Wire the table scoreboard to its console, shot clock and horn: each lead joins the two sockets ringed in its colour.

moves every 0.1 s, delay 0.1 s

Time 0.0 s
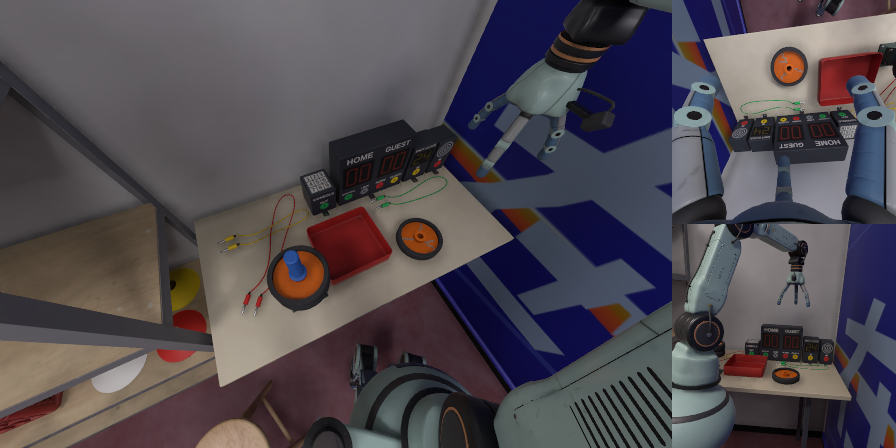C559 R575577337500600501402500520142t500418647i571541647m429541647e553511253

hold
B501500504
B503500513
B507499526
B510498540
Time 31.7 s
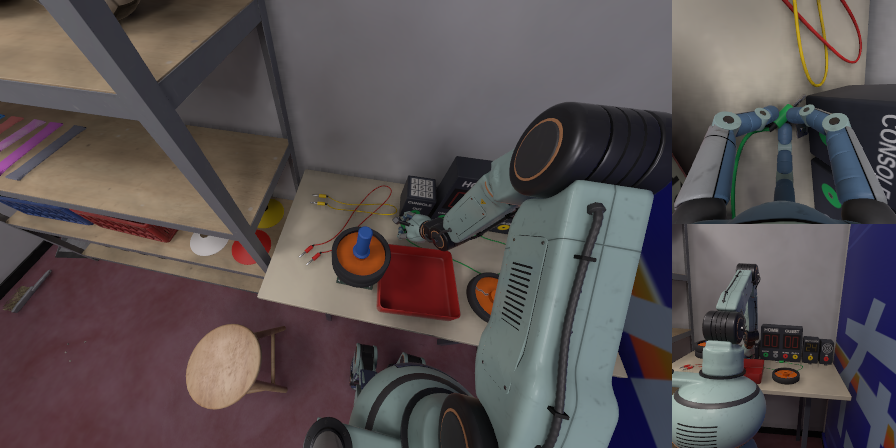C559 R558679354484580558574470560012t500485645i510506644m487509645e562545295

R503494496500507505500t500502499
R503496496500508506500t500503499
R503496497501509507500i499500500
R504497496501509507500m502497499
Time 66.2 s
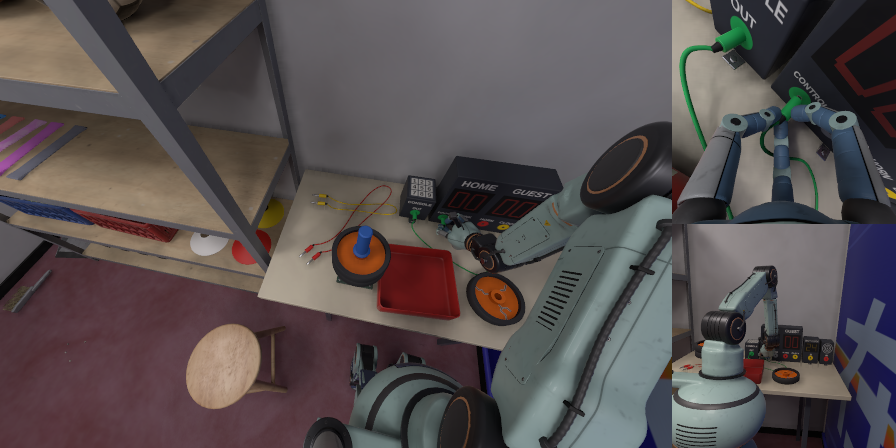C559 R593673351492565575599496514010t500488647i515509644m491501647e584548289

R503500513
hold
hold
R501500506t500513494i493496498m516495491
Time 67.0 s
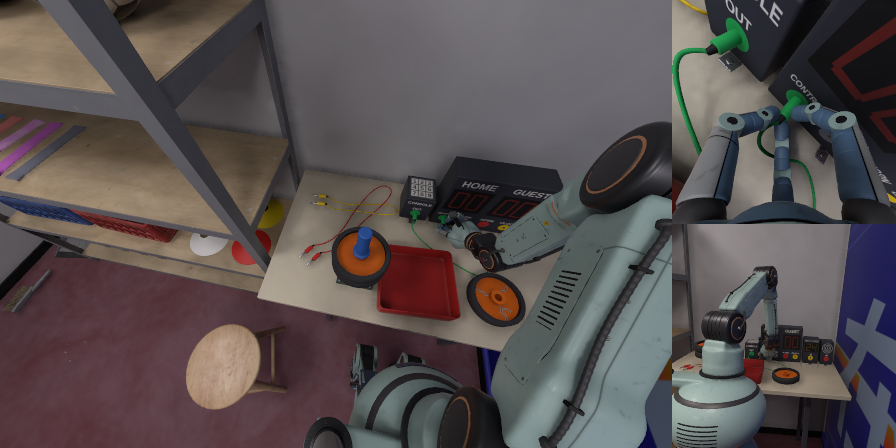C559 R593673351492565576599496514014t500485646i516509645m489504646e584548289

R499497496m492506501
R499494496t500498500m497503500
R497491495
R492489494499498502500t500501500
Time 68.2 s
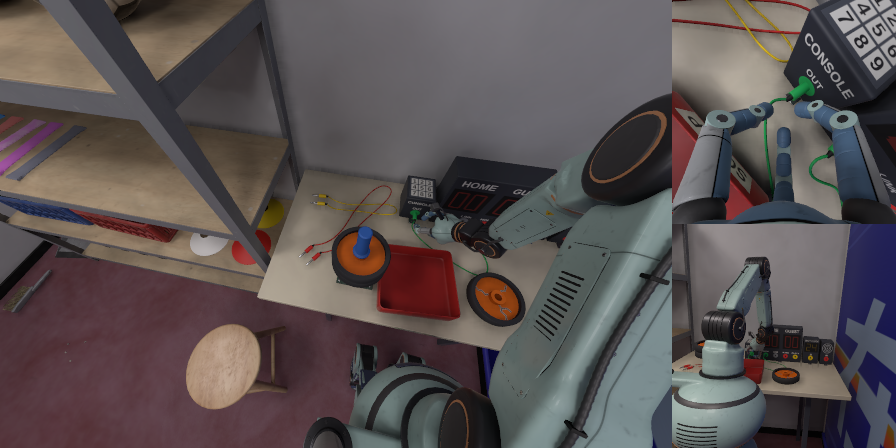C559 R568668348468575558593514534029t500478647i520511647m480511646e574539286

R461504504490489503500
R461504504490490503500
R460503504490490504500
R459503503491490505500
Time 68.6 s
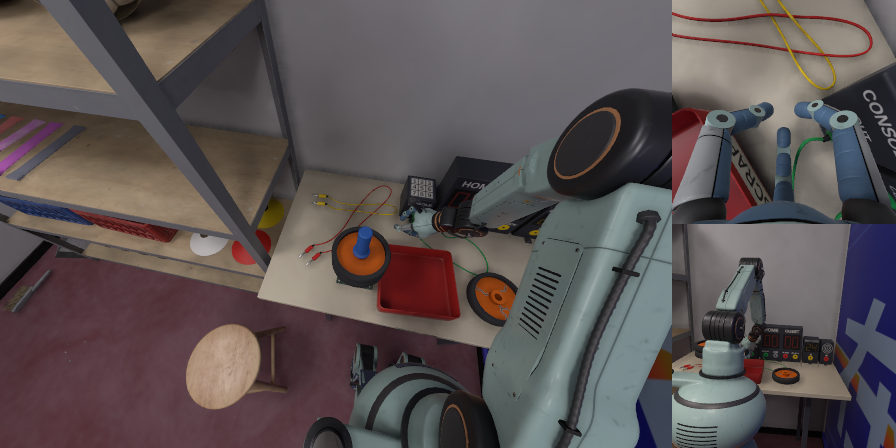C559 R550669349456580540586525545029t500478647i520511647m480511646e567540290

R459502502491491505500
R459500501491491505500
R459500499490491505500
R461500497490491504500
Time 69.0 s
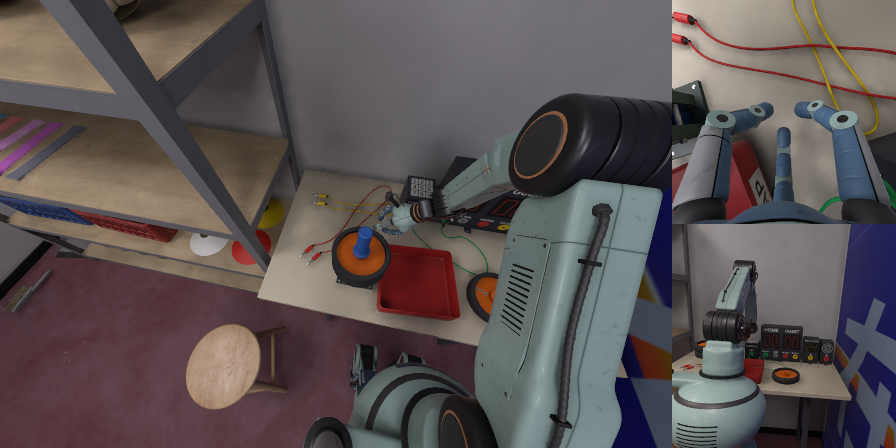C559 R532670349446581522577537552029t500478647i520511647m480511646e559543294

R461500497489490503500
R461500496489490502500
R463500495489490501500
R464500493488490501500
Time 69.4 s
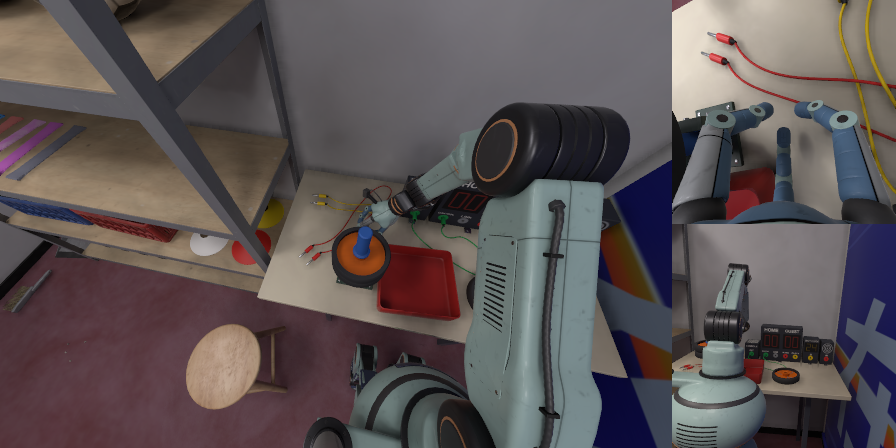C559 R515670347442581500567549556029t500478647i520511647m480511646e551547298

R464499492488489500500
R465499491488489499500
R465499489487489499500
R468500487487489499500
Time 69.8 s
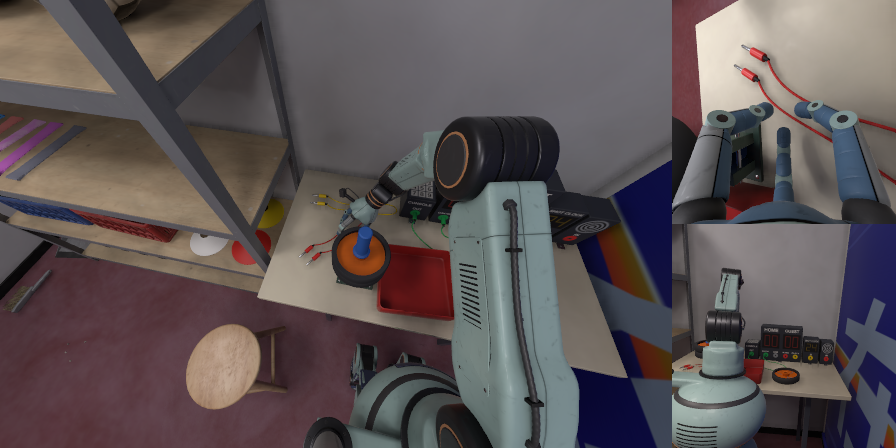C559 R499670343444579476559558556029t500478647i520511647m480511646e542553302

R470501486488489498500
R476502488490491498500
R482503490493493498500
R489505493496496499500
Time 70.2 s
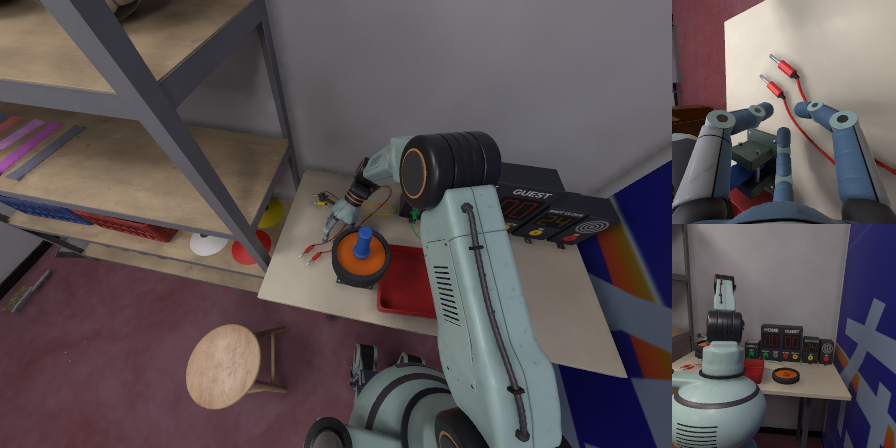C559 R488670336452575455552566554029t500478647i520511647m480511646e532560305

R495505496
R498502499499500500500
hold
R500500500
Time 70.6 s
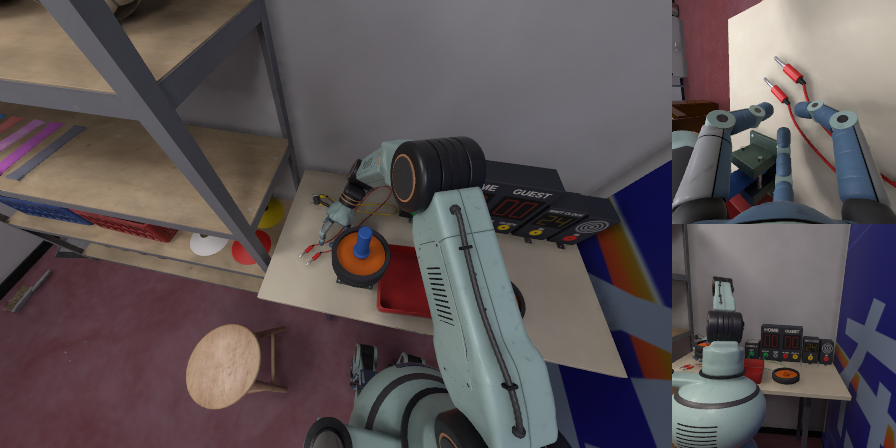C559 R485672335454574452552567553029t500478647i520511647m480511646e530563306

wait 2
R491505488500497500500i499500500
R482510478500494500500t500504499i494497498m504498499
R482514478500495500500t500502500i498499500m502499500
R487515484t500504499i495497498m505498498
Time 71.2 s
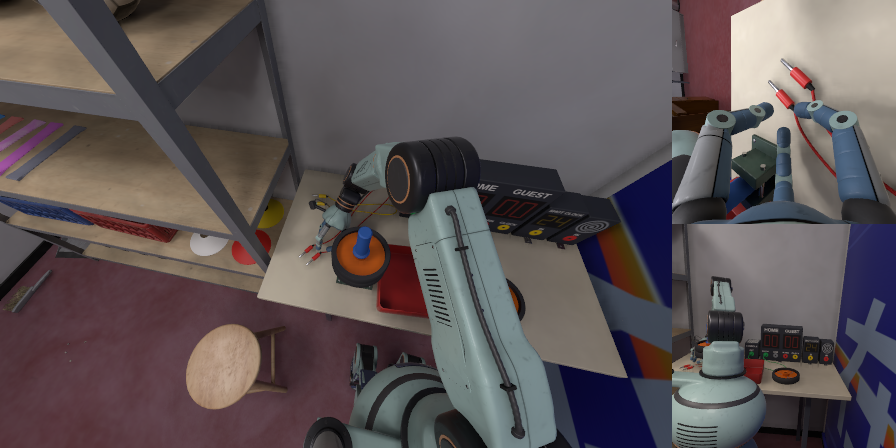C559 R482674330456574450549567555027t500478646i518511647m481511646e527563305

R493514491t500499500i501500500m499501500
R496512496t500500501m500500501
R498509499t500499501i502501501
R500506500
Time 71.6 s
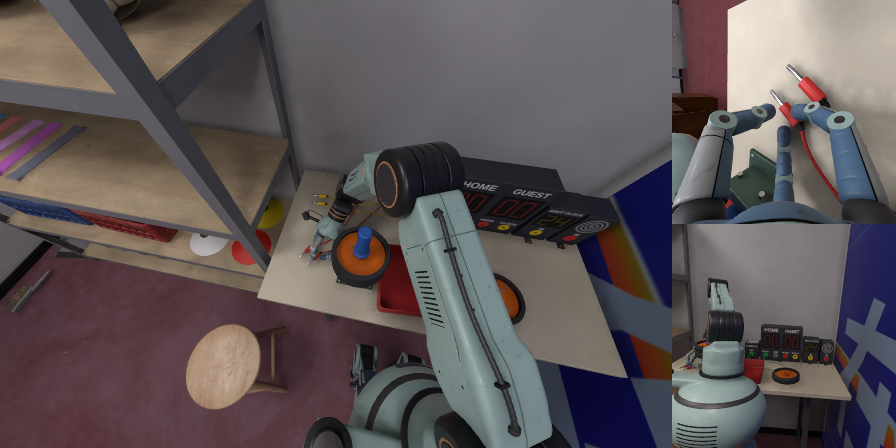C559 R478680325457574449548567556023t500480646i516509646m483510646e523566306

Ri501501501
R500503499m499503501
Ri501504501
Rm499504501
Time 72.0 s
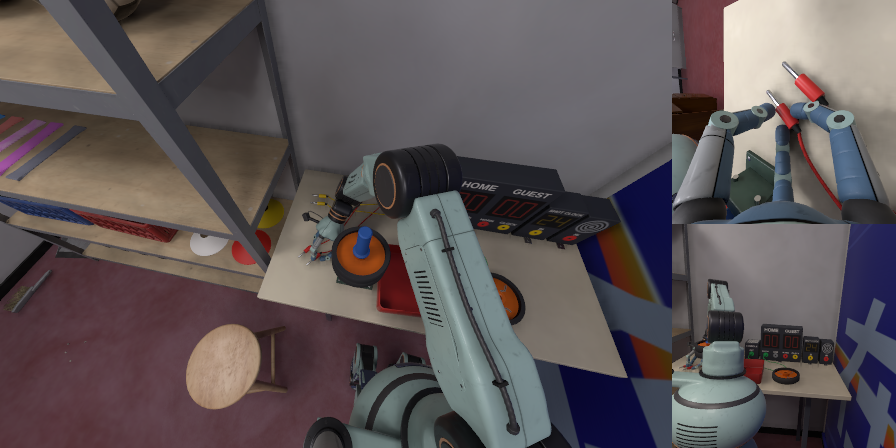C559 R478681326457574449548567556022t500480647i517507646m483507646e523567306

Ri501505502m498505501
Rt500506500i497501501m504501501
hold
Ri496500501m504500501
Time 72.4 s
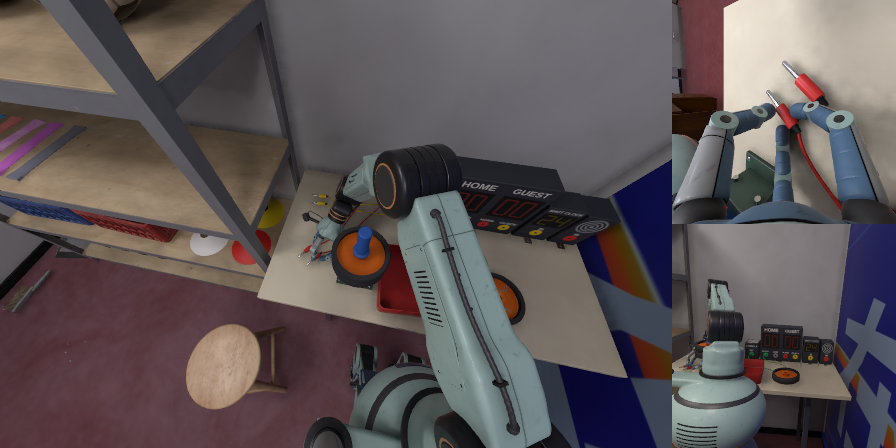C559 R478681326457574449548567556020t500481647i516507646m484507646e523567306

Rt500502498i497501499m502501499
Rt500505497i494499497m506499497
Ri494499497
Ri493499498m506499498
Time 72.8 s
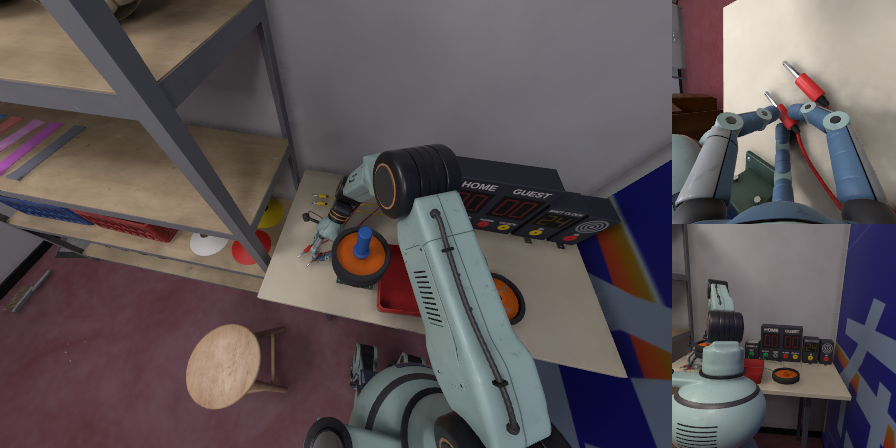C559 R478681325457574449548567556013t500486646i514506645m486506646e523567306

hold
hold
R500493500i494499498
R500485501
R502478506502503500500t500501500i493498497m507498497
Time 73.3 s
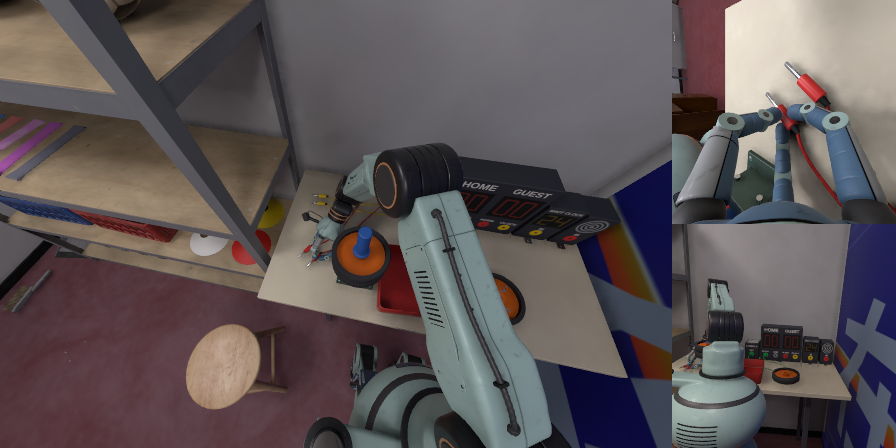C559 R478679325457574449548567556011t500489645i513506646m487506646e523566306

R506475513503508501500
R514479524506515501500
R522485534508521501500i493499497
R531488538509526501500m507499497
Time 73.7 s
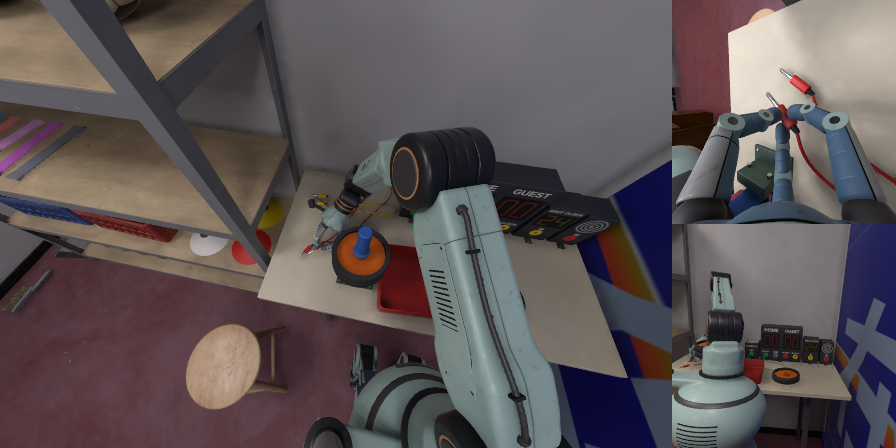C559 R482670334449577462557564552011t500489645i513505646m487506646e528558303

R538490535508527502500
R544490528506528502500
R548490521505528502500
R550490510503527503500m508499497
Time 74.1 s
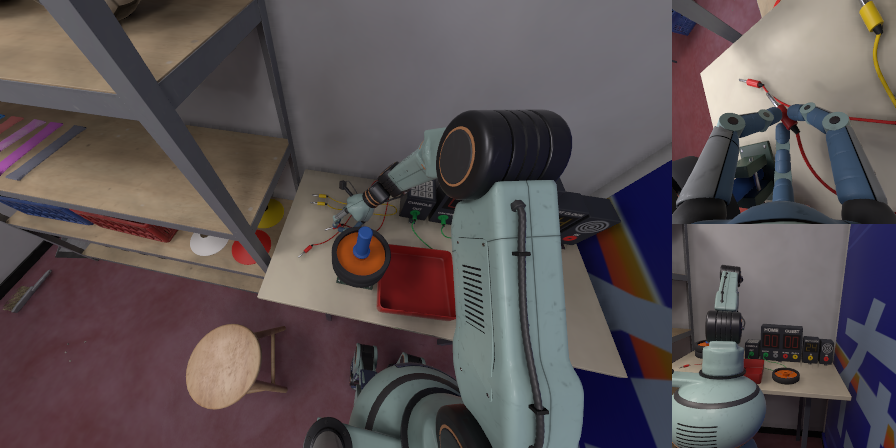C559 R499665348437578494572561532011t500489645i513506646m487506646e541549300

R553491501501527504500
R555492495501527504500i492499497
R556492492500526503500
R557494491500525502500
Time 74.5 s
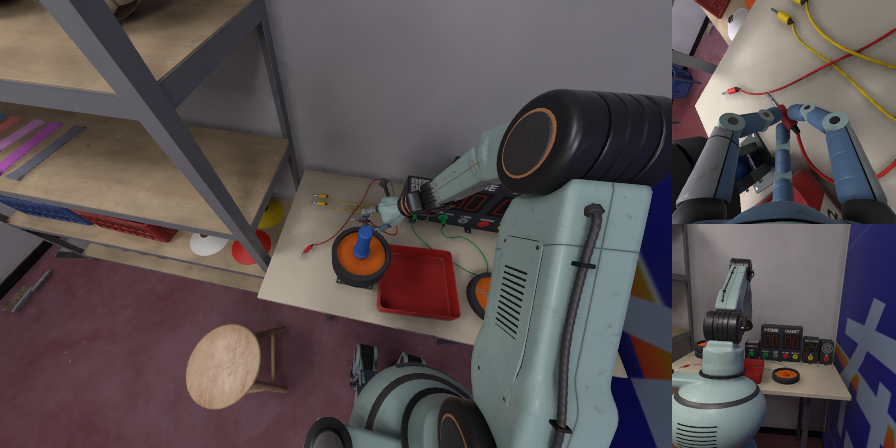C559 R522662349436574522576565503011t500489645i513506646m487506646e555541294

R558496491499525501500
R559497493499525500500t500499500
R560499495498525499500
R560501497498524499500i492499496
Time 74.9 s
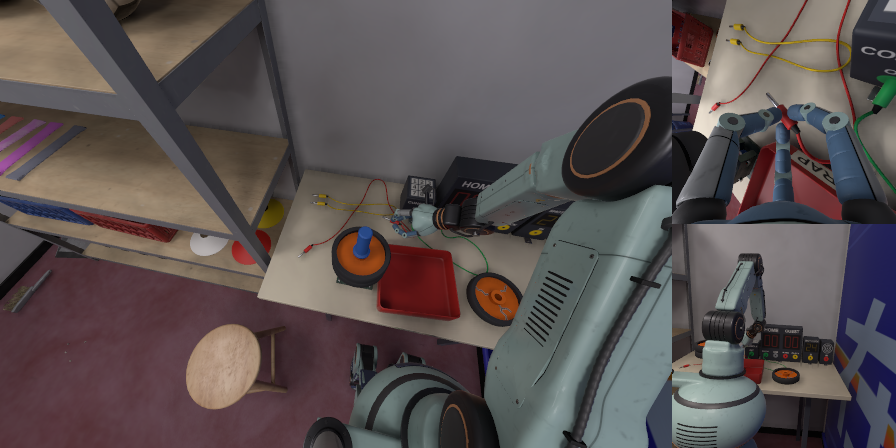C559 R548660347447573544570566474011t500488645i513506646m487506646e566536286

R560502497498524499500
R559503497498525501500
R559504495498526502500m508499497
R555505492498527503500
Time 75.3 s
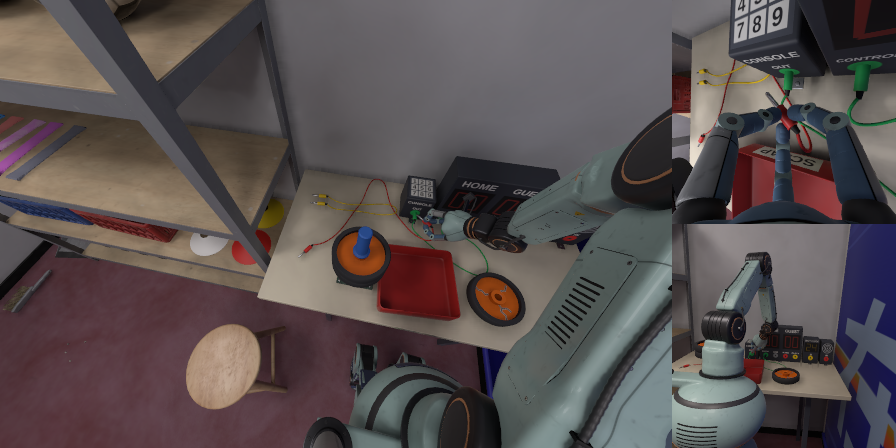C559 R575661345465574558554566448011t500488645i513506645m487506646e575534281

R552506489499527504500
R551507487500528505500
R550508486501528505500
R550509483501528504500
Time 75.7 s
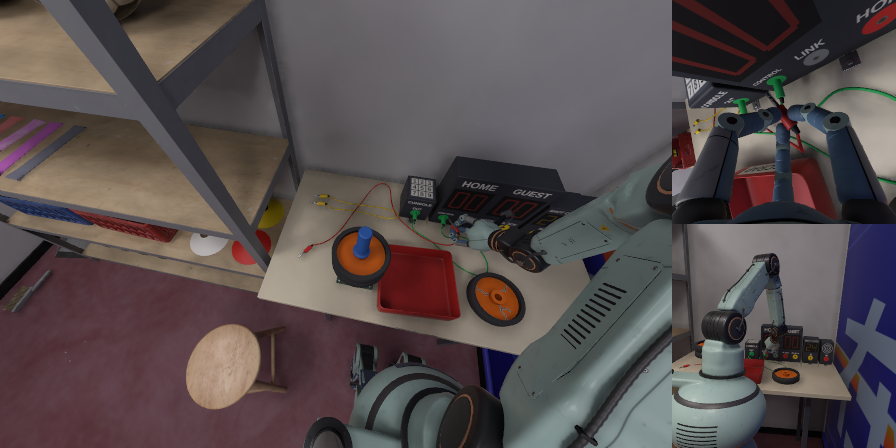C559 R599663340485573567524569431011t500488645i513506645m487506646e584536278

R549510482501527503500
R543512487501524503500
R536515493501520502500
R523513504501512501500
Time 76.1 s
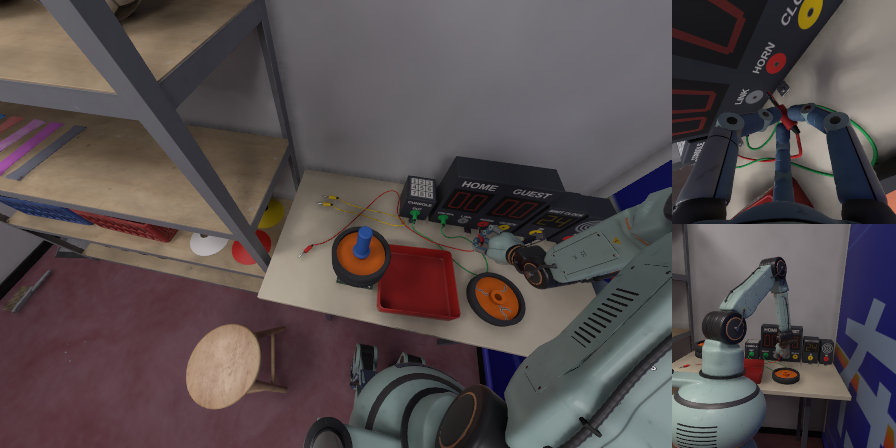C559 R619668334507571570494570429011t500488645i513506645m487506646e592540276

R512510511500506500500
R504505509t500502499i494498498m506498497
hold
hold
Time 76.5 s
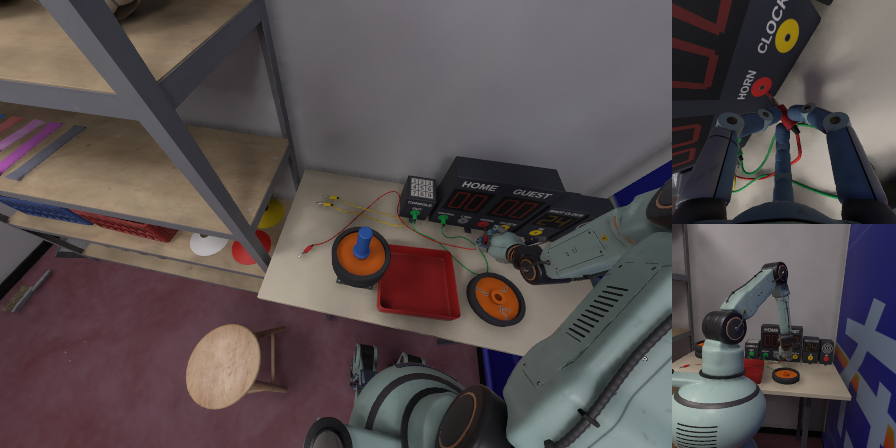C559 R625672337513571569487571430011t500488645i513506646m486506646e594544279

Ri494498497
Rt500501500m506500498
hold
hold
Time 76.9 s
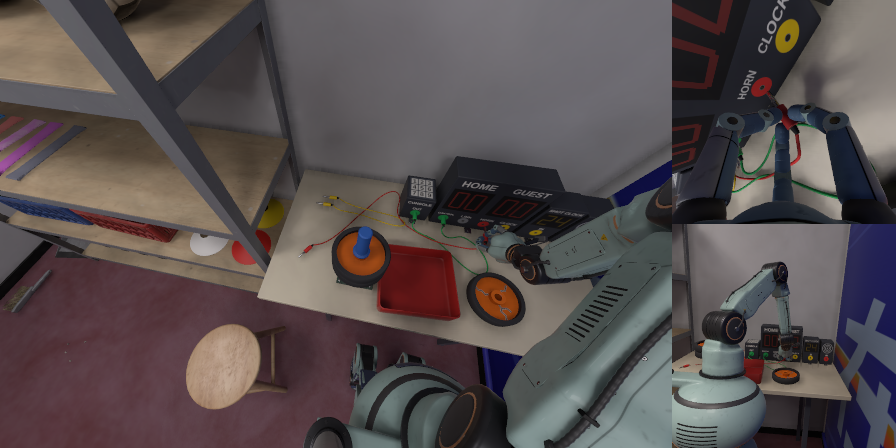C559 R624672337513571569487571430011t500489644i513506646m487505646e594544279

R501501502500497500500
R502502504500494500500i493498497
R503502505500495500500m507500498
R502501506500497500500
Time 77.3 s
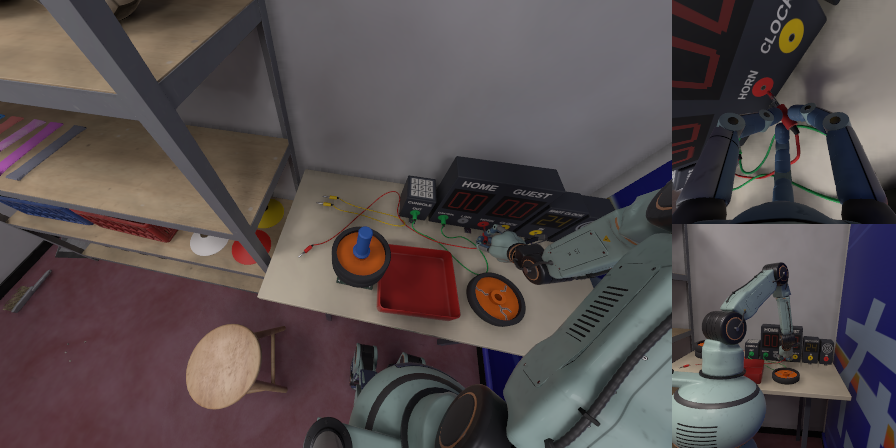C559 R625672338509571570491571430011t500489645i513506646m486505646e595545279

R501500505500498500500m507500497
R501500505
R501500505
R501500505
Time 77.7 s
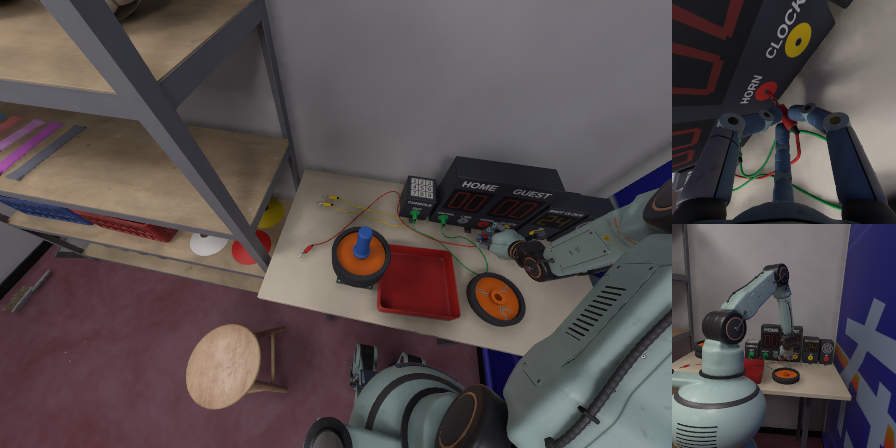C559 R625672340508571570493571429011t500489645i513506646m487505646e596546279

R501499505i493497497m507501498
R501499505
R501500505
Rm507500497
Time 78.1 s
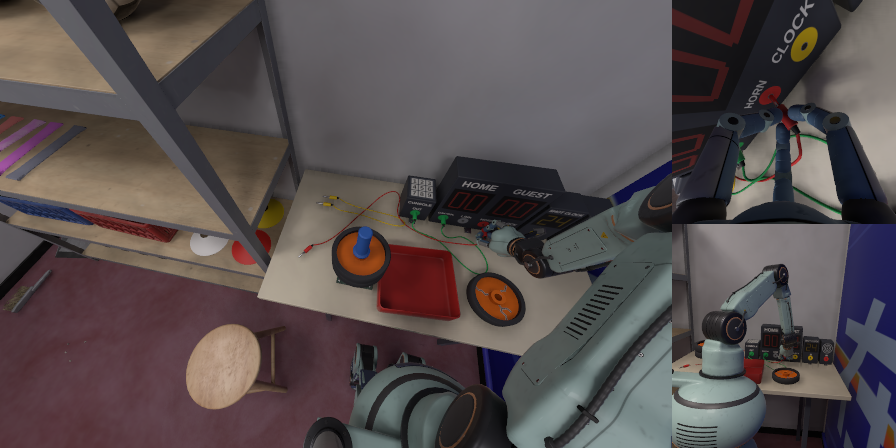C559 R626672342508571570493571430011t500489645i513506646m487506646e595547280

R501500501
hold
hold
hold
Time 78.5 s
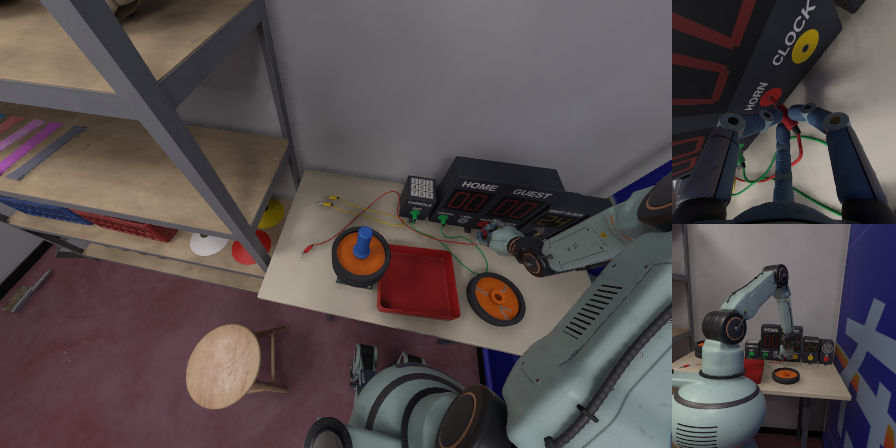C559 R626672343508571570493571430011t500490644i513507646m487507646e595547280

R500502501i496499498m504500499
R500504501i499500500m500499500
R500505500500501500500t500498500i502501500m498501500
R499505498t500495500i504502500m497502500
R498506495501503500500t500491501i506504500m495504500
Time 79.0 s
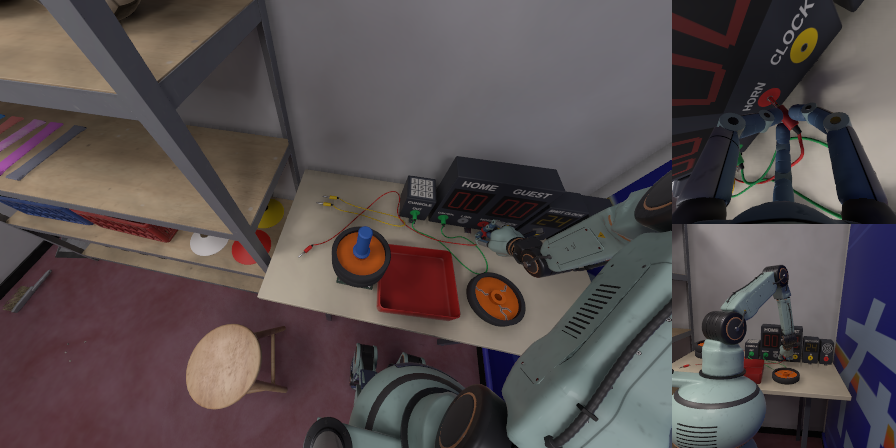C559 R626673343508571570492571430012t500489644i514507646m485506646e596548281

R498507493501505500500t500489502m494505500
R497505493500505500500t500490502i503502500m497503500
R497504493500505500500t500493502m499501501
R498502494500504500500t500496501i500501500
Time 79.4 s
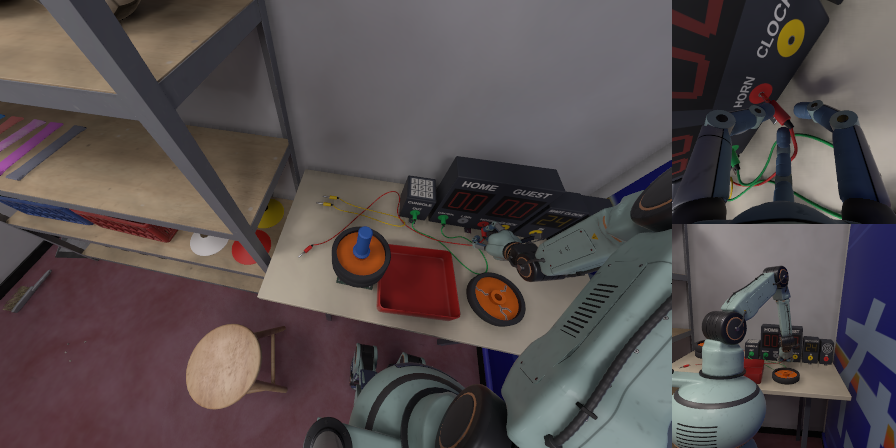C559 R625675340512570570488572431029t500477646i520511646m480511646e596548281

R499501496500502500500
R499500498
Rt500502500
Rt500503500m500501500
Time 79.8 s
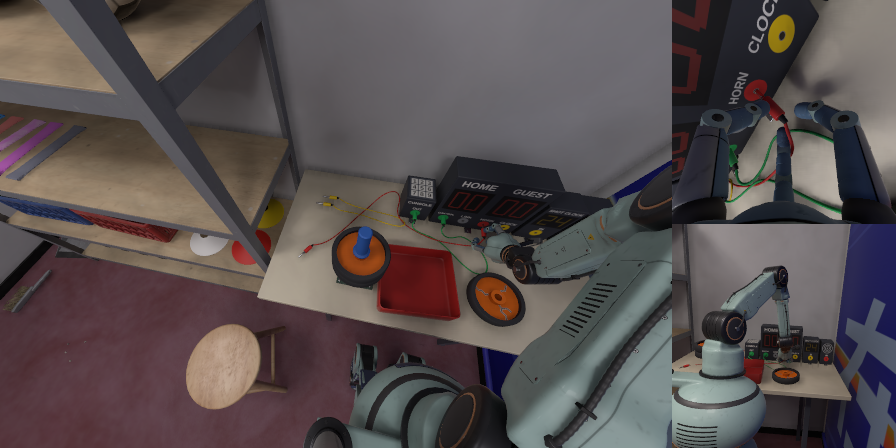C559 R625675338515570570486572432032t500473647i519511646m481511647e595548281

Rt500503500
Rt500501500i497498501m505498500
R500501499t500501499
Ri496498500m505497500
R500500499i495497499m505497499
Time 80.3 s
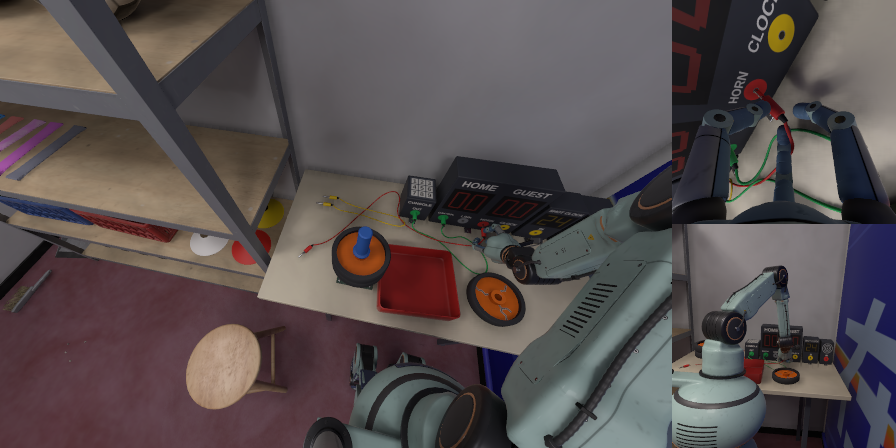C559 R625675338515570570486572432027t500474647i517510647m484509647e595548281

Ri495497500m505497500
Ri495497500m505497500
Ri496497500m505497500
Ri495497500m506497500
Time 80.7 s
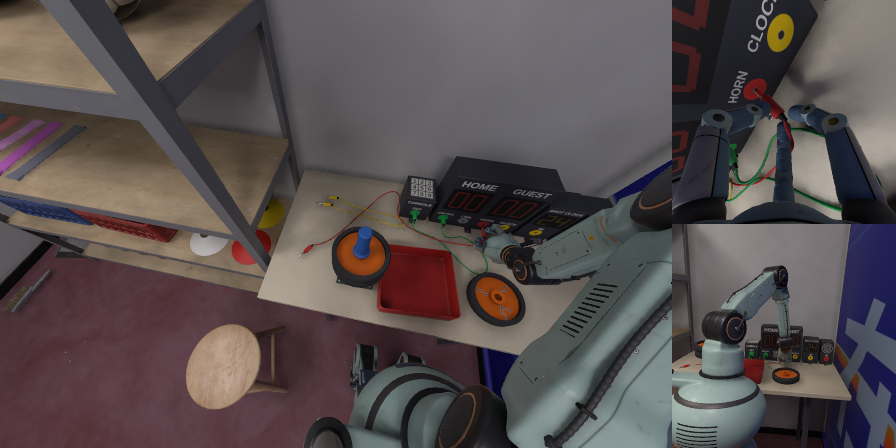C559 R625675338515570570486572432019t500474647i512507647m489506647e595548281

Ri495497500m506497499
Ri497499500m506497499
Ri500500499m507496499
Rm507496499
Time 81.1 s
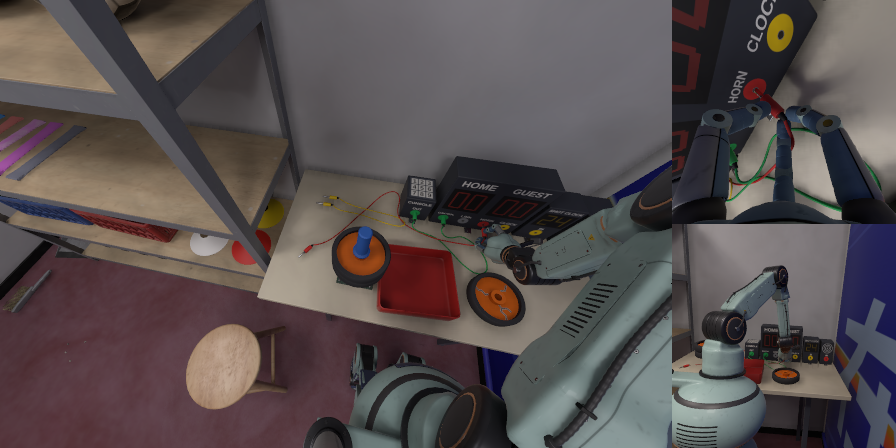C559 R625675338515570570486572432014t500474647i510505648m492504648e595548281

Rm507496499
Rt500505498i491496496m507496495
Rt500508497i487493493m511494491
R500498501t500509497i486493493m511494491
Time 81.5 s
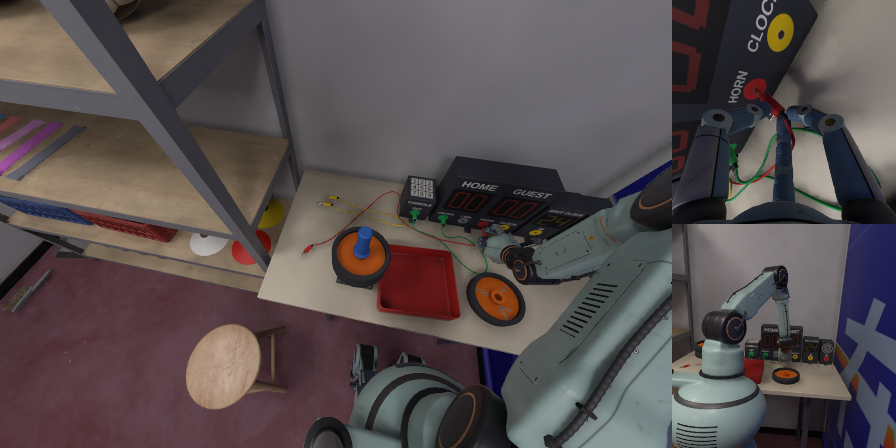C559 R625675338515570570486572432011t500475646i510505647m496502648e595548281

R500497502
R500497503m510495494
R501498504t500507498
R501499506t500508497i489492493m510494493
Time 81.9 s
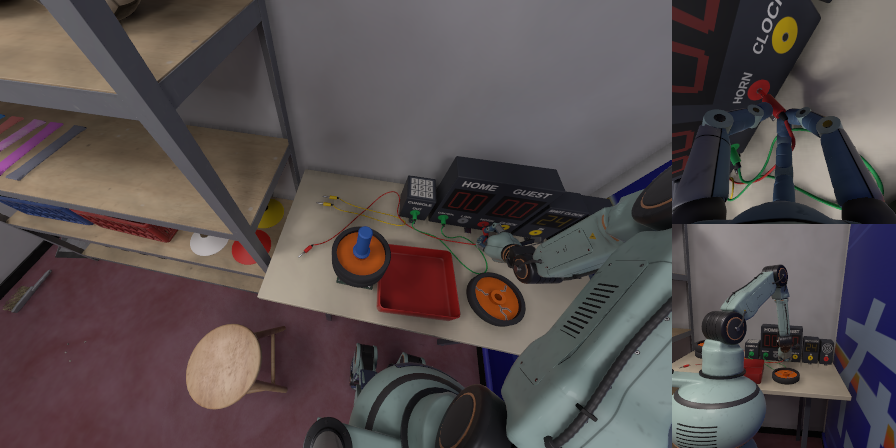C559 R625674339515570570486572432007t500477646i507506646m497502646e595547281

R502499509t500509497i488491492m511493492
R502499511i486490491m513492491
R503500512t500508497
R504500513
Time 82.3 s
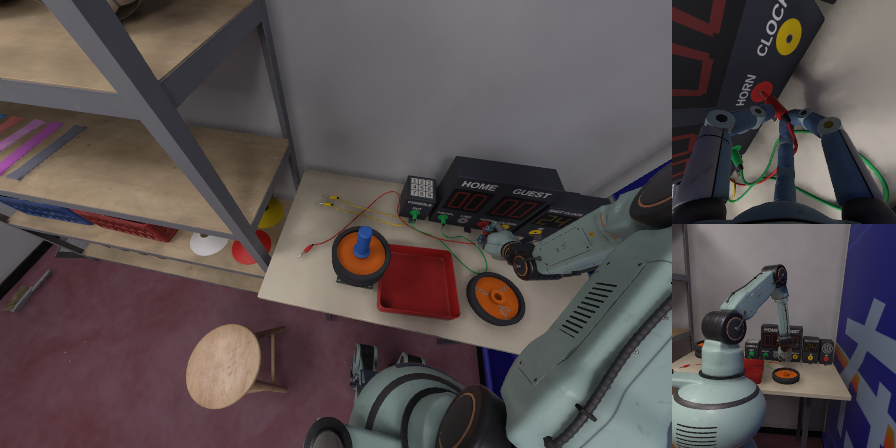C559 R625674341515570570486572432008t500480645i506508647m498505646e594547282

R504500513
R504500512
R505500514
R505500516
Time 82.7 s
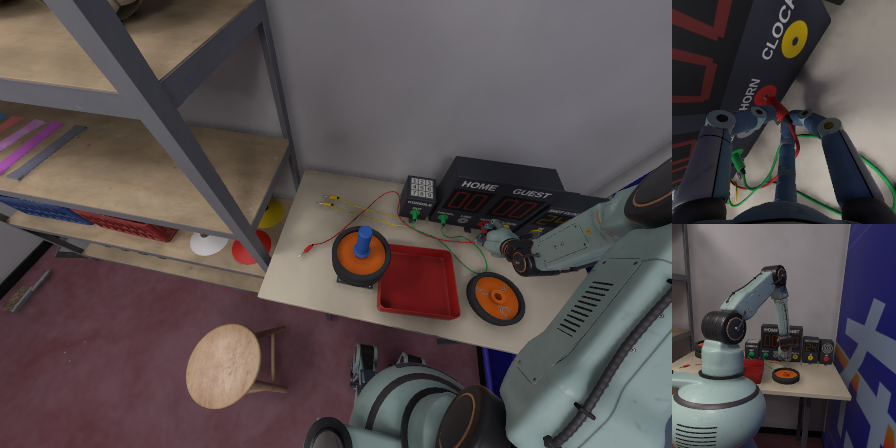C559 R625674343515570570486571431009t500481644i506510647m498507646e594548283

R505500516
hold
hold
R502499503i486488490m513488491
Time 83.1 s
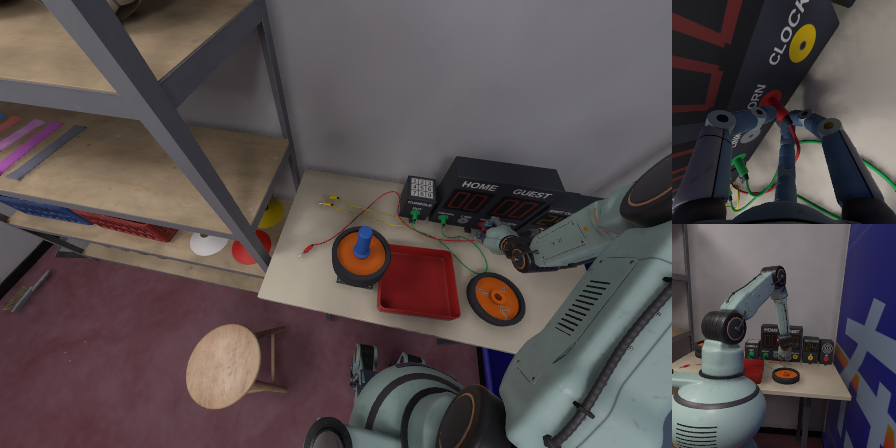C559 R626674345514570570486571431009t500482644i506510647m497507646e594548283

R500499500t500503499i492491493m507492494
R500498499t500499501i504498497m494500498
R500497498t500497502i512503499m485505500
R500497497t500497502i513503500m483505501
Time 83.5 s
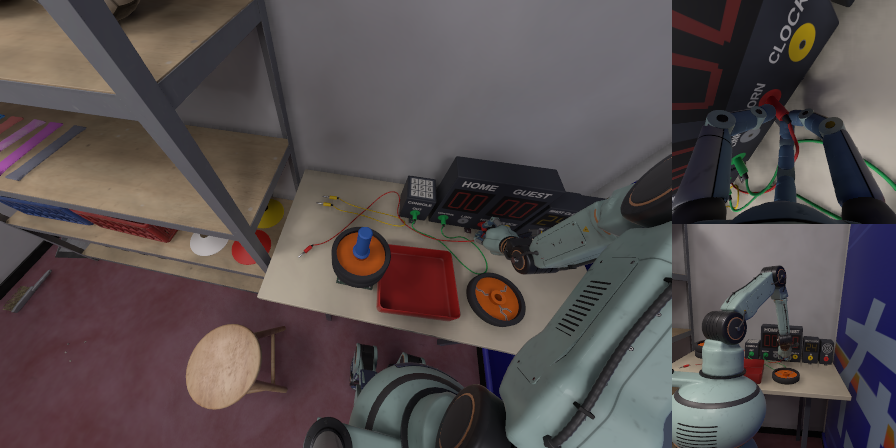C559 R625674344515570570486572432012t500480645i508510646m495507645e593548282

R500497497t500497502i512502501
R499496497t500499501i506501501m494502501
R498493495i501500500
R495489495500499500500i499499500
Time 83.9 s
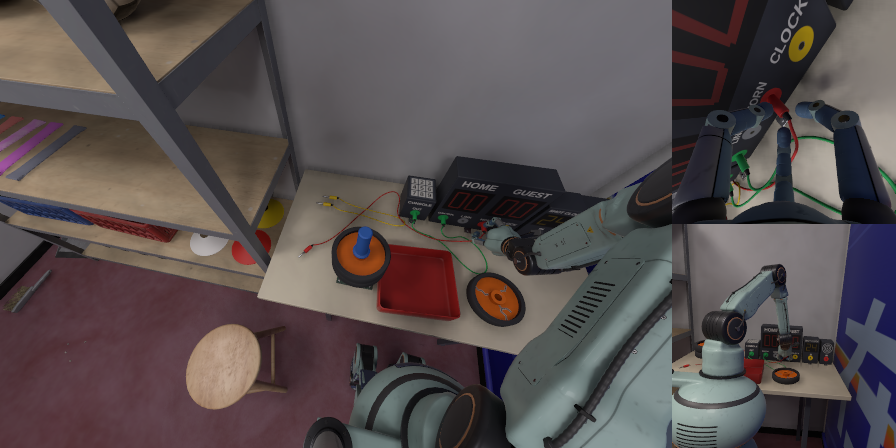C559 R625672343515570570486572432030t500477647i521512647m480511647e593547282

R492487495500497500500
R488485497499495500500
R483484499499494500500
R477484502499491500500
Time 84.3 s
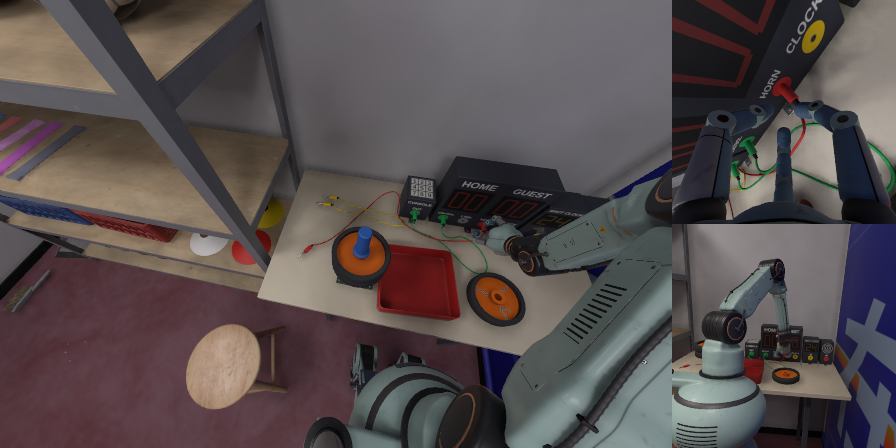C559 R621666341511570570490571431029t500477647i520511647m480511647e590541279

R472485504498488500500
R467486505497486499500
R464486506497485498500
R461486506497484498500
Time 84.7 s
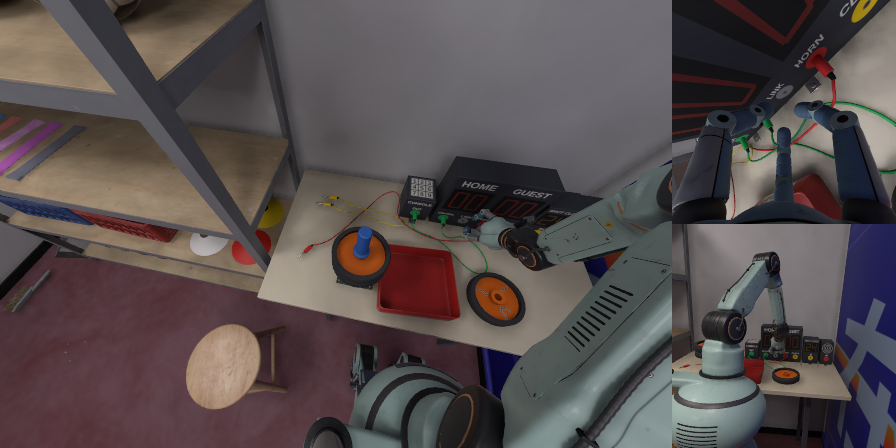C559 R607659343500572569503569428029t500477647i520511647m480511647e584535277

R461487505497484498500
R462487505498484497500
R462487505498483496500
R462487504498484496500
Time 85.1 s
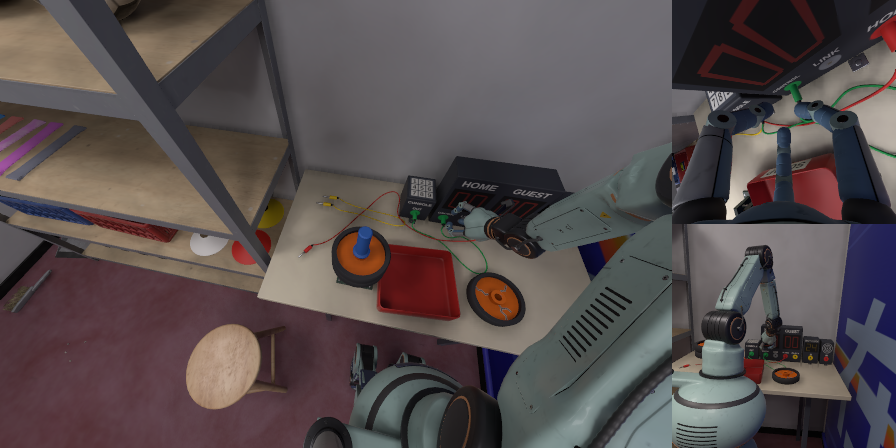C559 R588653345486576564527565429029t500477647i519511647m480511647e574528274

R463487504499485496500
R463487505500485495500
R463487506500485495500
R461487506500485496500
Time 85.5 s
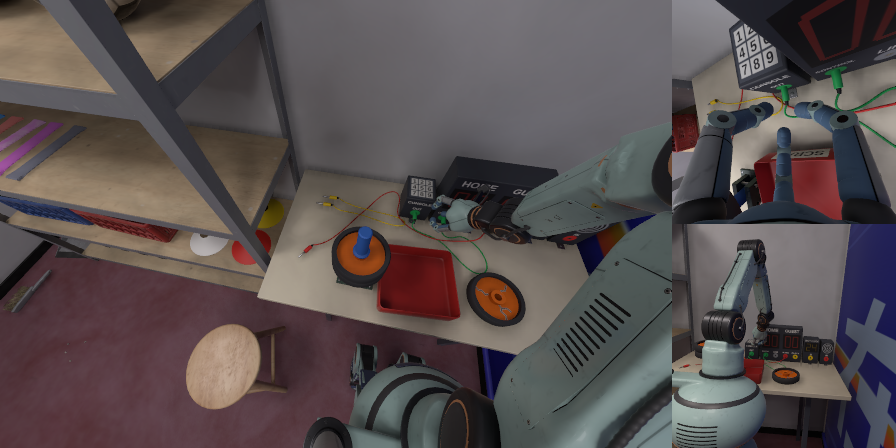C559 R573648347479578560545562435029t500477647i519511647m480511647e567524273

R461488507500486497500
R460490509500486498500
R458493510499486498500
R458496511497486498500
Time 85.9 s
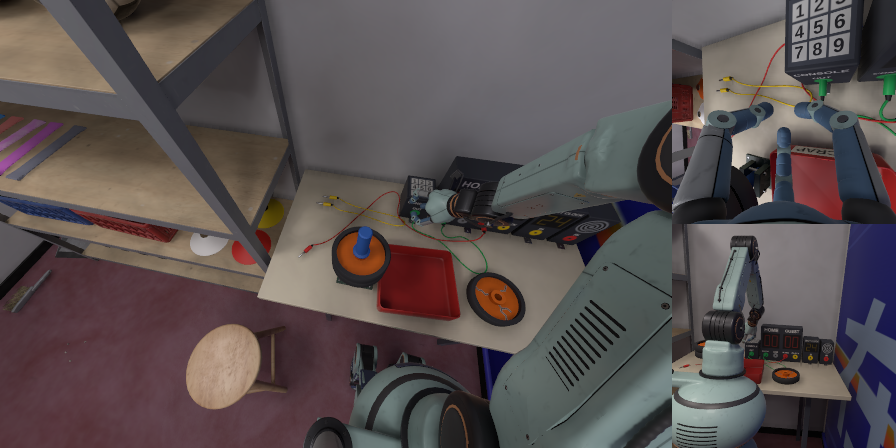C559 R556643350471579554560559446029t500477647i519511647m480511647e560521271

R458498512496485498500
R459500514496485498500
R460503516496486498500
R462505520496487497500
